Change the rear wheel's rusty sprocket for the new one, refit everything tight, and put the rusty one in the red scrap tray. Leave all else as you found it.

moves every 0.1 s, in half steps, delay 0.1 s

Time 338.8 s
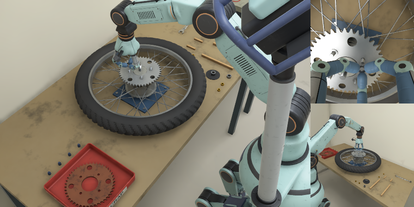C549 R471732503500600500438500578011t500486632i512506632m488507632e541642459

R498514500
R500510500
R502508500
R500506500
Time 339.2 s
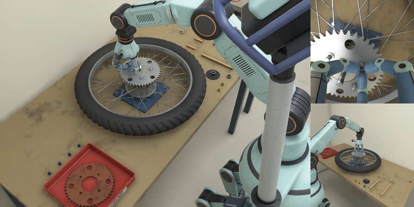C549 R471735503500600500438500578011t500486632i512506632m488507632e540644460

R500506500
hold
hold
hold
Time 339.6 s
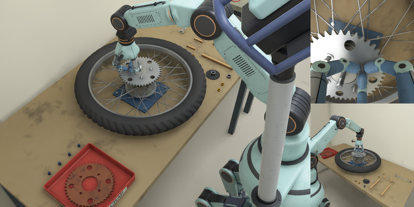C549 R471737503500600500438500578011t500486632i511507632m488507632e540644460

R500506500
R498512500
R498512500
R500510500
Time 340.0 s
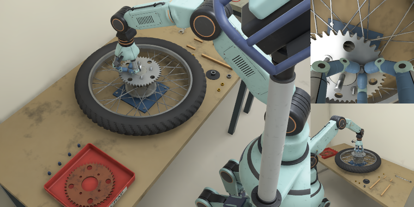C549 R471738503500600500438500578011t500486632i511507632m488507632e540645460

hold
hold
hold
Rt500501499i498498499m502499499
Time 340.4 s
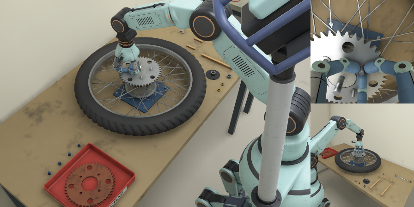C549 R471739503500600500438500578011t500486632i511507632m488507632e540645460

Rt500500499i499500500m501500500
Rt500498500i502501500m498501500
Rt500495500i504502500m496502500
Rt500494501i506504500m493504500
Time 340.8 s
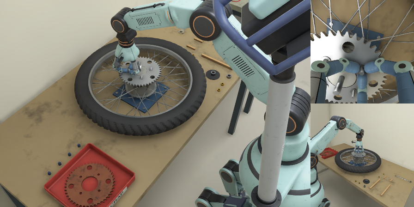C549 R471739503500600500438500578012t500485632i512507632m488507632e540645460

Ri505503500m495503500
Rt500497500
Ri502501500
R500492500t500499500
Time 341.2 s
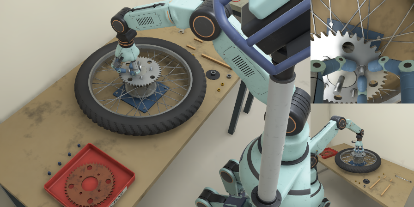C549 R471739503500600500438500578025t500480632i517510632m482510632e540645460

R500478500
R500468500m500500501
R500466500
R500474500
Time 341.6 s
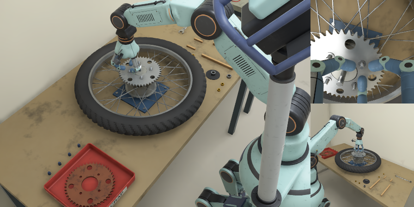C549 R471734503500600500438500578026t500479632i518510632m482510632e540644460

hold
R500498500
hold
hold
Rt500498502i502501502m498501502
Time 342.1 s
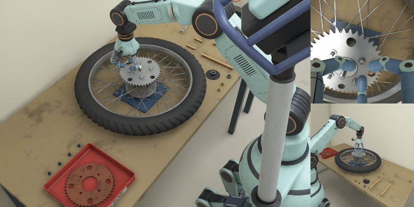C549 R471732503500600500438500578026t500479632i518510632m482510633e541642459

Rt500485511i513508511m487508511
Rt500463517i533519517m467519516
Rt500448512i546526512m454526512
Rt500459504i540523503m460523503
Rt500473497m476514497
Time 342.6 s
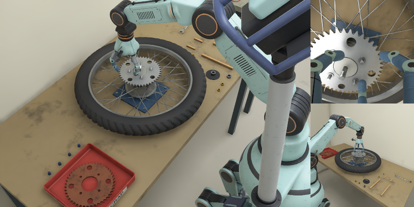C549 R471732503500600500438500578093t500445650i547527649m453527649e541643459

Rt500489497
hold
hold
R527498503500490500500t500512500i490494500m510494500
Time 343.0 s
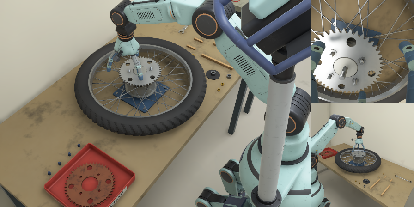C549 R471732503500600500438500578142t500419647i570540647m430541647e541643459

R557496505500476500500t500514500
R584490509500460500500t500512500i490494500m510494500
R598490511500446500500t500507499i491495499m509495499
R606492510498442500500t500505500i491495500m509495500
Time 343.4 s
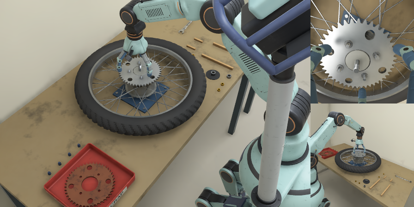C549 R482731504500600500425500566122t500432647i560535647m440535647e548635458

R610490512500444498500t500505500i490494500m510494500
R612490511500444498500t500506500i490494500m510494500
R614490511500444498500t500507500i490494500m510494500
R612490511500446498500t500508500i490494500m510494500
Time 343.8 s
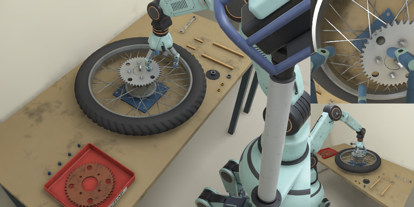C549 R506729507499600500404499528101t500438647i549528647m451528647e562624455

R612490511499448496500t500508500i490494500m510494500
R613490513500450498500t500508500i490494500m510494500
R615492513500450498500t500508500i489494500m510494500
R612494511500450498500t500510500i489494500m511494500
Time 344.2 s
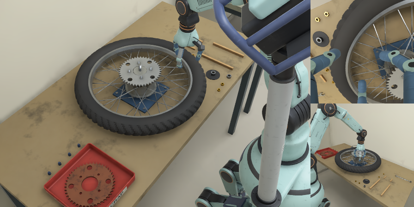C549 R531727510499600500401499489076t500448647i537521647m463521647e574617450

R610500512500452498500t500512500i489494500m511494500
R603526513499452496500t500512500i489494500m511494500
R592554510501448496500t500512500i489494500m511494500
R572578509500444498500t500512500i493496500m509495500
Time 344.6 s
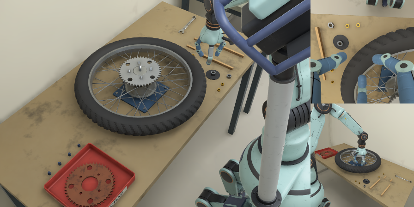C549 R555728512499600500411499454048t500461647i525514647m475514647e581614447

R553588507500440498500t500512500i495497500m505497500
R539586505502438498500t500512500i497498500m503498500
R533576504502440500500t500502499i496498498m504497498
R527564503500452500500t500504498i492495496m508495496
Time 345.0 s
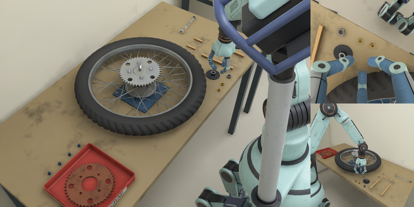C549 R568746514500600500440500420026t500476647i517510647m483510647e581619457

R522554501500470498500t500502499i498499499m502499499
R514542502502486500500t500506499i496498499m504498499
R508532501t500505499i497498499m503498499
R504516499
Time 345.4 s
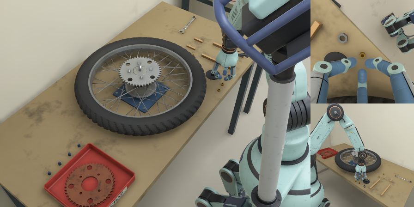C549 R573758515500600500462500408016t500480645i513507645m488507645e580624466

R500504500t500498501i503502501m497502501
Rt500500501i499500500m500501500
Rt500499502i505503503m494504503
R500502500i504502502
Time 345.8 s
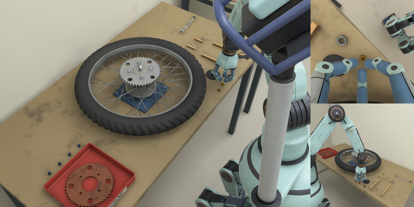C549 R573761515500600500462500408014t500482645i512507645m489507645e580625468

R500512500m496502502
R500522498500498500500
R500526498500496500500
R500526498
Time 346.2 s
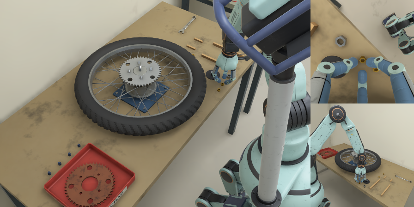C549 R573763514500600500462500407020t500482647i515509647m485509647e579626470

R500522500500498500500
R500516500
R498508500
hold
